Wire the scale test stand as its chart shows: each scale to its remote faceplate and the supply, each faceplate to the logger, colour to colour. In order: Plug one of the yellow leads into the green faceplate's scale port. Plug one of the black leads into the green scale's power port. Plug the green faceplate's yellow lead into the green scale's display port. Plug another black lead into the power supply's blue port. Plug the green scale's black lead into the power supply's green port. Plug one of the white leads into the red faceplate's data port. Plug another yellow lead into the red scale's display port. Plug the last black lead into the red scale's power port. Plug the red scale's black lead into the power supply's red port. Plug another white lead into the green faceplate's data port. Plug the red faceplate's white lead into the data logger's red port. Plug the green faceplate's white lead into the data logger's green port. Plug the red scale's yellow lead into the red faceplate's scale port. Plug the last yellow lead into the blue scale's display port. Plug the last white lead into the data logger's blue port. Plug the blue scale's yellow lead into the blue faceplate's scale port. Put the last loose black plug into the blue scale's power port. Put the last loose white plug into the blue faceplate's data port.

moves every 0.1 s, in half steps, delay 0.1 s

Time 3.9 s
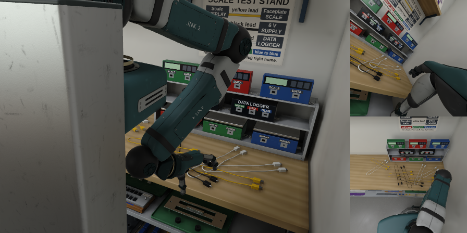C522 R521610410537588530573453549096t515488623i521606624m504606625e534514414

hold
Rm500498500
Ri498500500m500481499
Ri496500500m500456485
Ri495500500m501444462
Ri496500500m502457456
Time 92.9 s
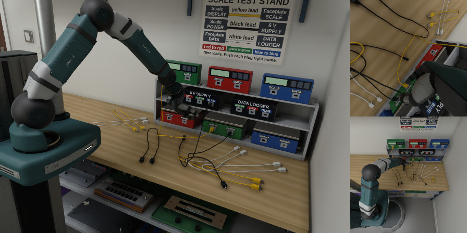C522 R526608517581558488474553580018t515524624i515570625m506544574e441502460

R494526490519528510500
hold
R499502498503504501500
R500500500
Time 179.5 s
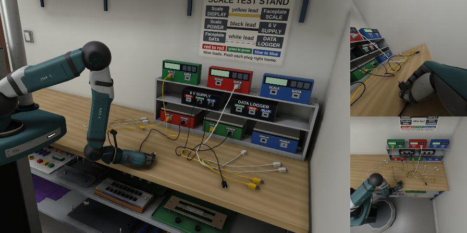C522 R480641487554541574581499441007t517530624i516560625m507544568e436534466

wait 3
Ri501497499
Rt498502500i500499500
Rt500499500i500501500
R502504499t500499500
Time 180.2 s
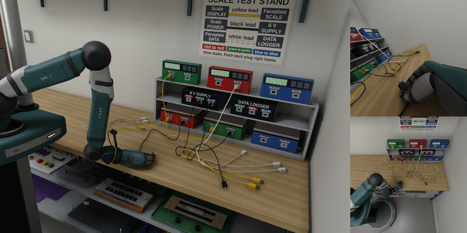C522 R480641487554541574581500441008t516530625i516561625m507544568e436534466

R503506501t499502500i500499500m499499506
R503504501t499507499i501495499m500499505
Rt499509498i501493498m500500501
Ri501493498m500500497
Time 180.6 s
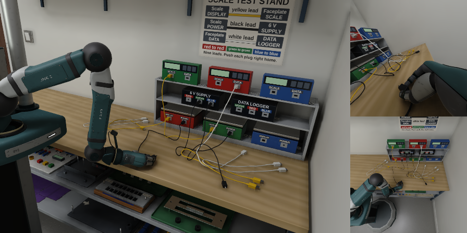C522 R481642487554541574581499441005t516531624i516560625m506543572e436535466

R500500500
Rm500500497
Rm500500497
Rm500500497
R500492500
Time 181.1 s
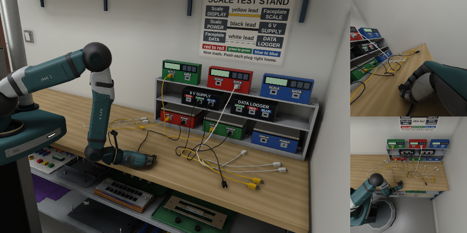C522 R481642487554541574581499441005t516532624i516560625m506543568e436535466

R500482500m500501498
R504462507501498502500
R509444516
R517426529499494503500
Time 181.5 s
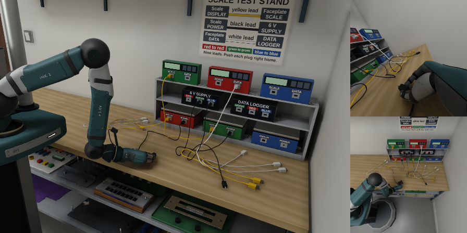C522 R482636488553541574581500442005t515532624i516560625m506544566e432527466

R525414543499492505500
R530410552500492507500t502505499m500500499
R533414557499490505500t502506499i501492498
R538424566499490505500t502508498i501491497m500500498
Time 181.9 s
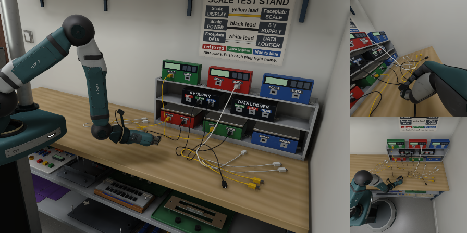C522 R487618498547543577584503446005t516532624i516560625m506544565e418509466

R542434577499488505500t501510498i501490497
R546444584499488505500t501511497i501489496
R548452588499488505500t502513496i502487495
R549458589499488505500t502514496i503486495
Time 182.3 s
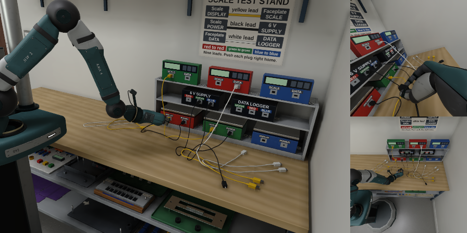C522 R497604515539546580588506454005t516532624i516559625m507545564e411504469

R550464591499490503500m500501499
R552476590499490503500i502486495
R551488588498490501500
R544496581500492500500
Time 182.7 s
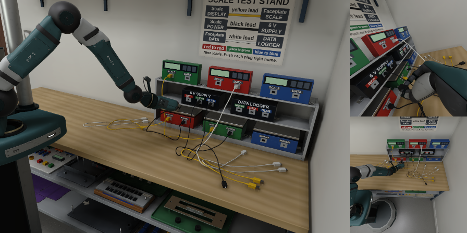C522 R508598535531548582592508461005t516533624i517559625m506545563e413509475

R537500568502494499500
R528502553502494499500
R521502541
R514502529500496500500
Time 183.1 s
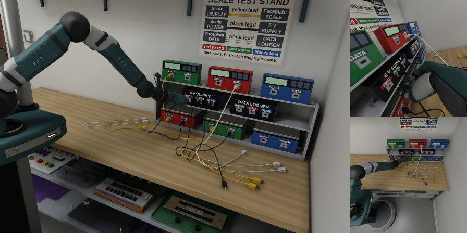C522 R515598549527548584593508465005t516533624i516559625m507545563e417515480

R508502518t501509497i501490497
R502502508t501505498i501494498
R501500502m500499501
R500500500t501505499
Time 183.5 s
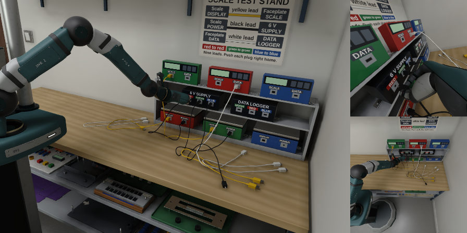C522 R517598553526548584594508467005t516532624i516559625m507545563e417517481

hold
hold
hold
hold
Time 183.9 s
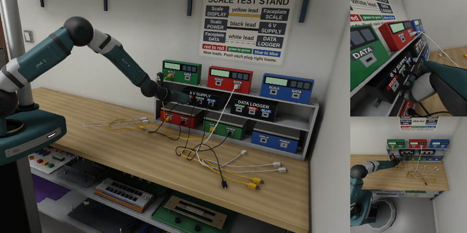C522 R517598553526548584594508467005t516532624i516559625m507544563e418517481

R505502504503502505500
R509502511506504510500
R508502509
R504500507
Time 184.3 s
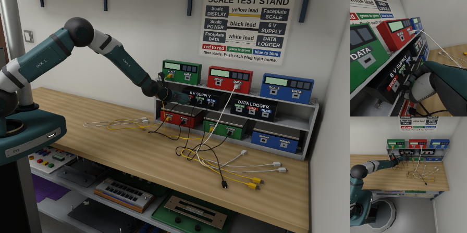C522 R518598554525547585593513465005t516532624i516559625m507544563e418518482

R503498505
R503498505
R505500504
R505500504
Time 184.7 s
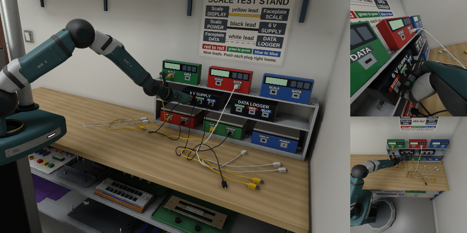C522 R519598556525547585593514466005t517532624i516559625m507544563e419519483

hold
R501500502
R501500502
hold
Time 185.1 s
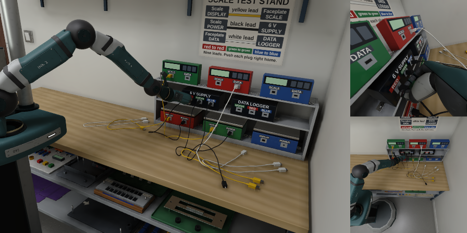C522 R519598556525547585593514466005t517532624i516559625m507544563e419519483

hold
R499500503501500502500t501507498m500500501
R501500502505504509500t501511497i501491497
R501500502507508517500t501514496i502487496m500501500
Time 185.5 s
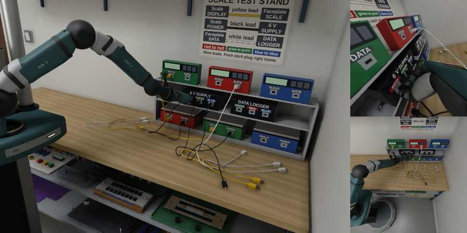C522 R519598556525546585592515465005t517532624i516559625m507544564e419519483

R502500503509510520500t502517494i503484494
R502500503510510522500t502519493i503481493
R502502503508512521500t503521492i504479491m500500499
R503500505507510519500t503523491i504476490
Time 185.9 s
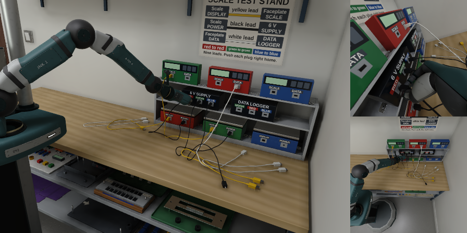C522 R519598556524544586586531460004t516534624i516559625m507545563e419519483

R502500503505506513500t503525489i504473487
Rt504524490i499472486
R500500507t507524490i502473486
R502500511i504473487
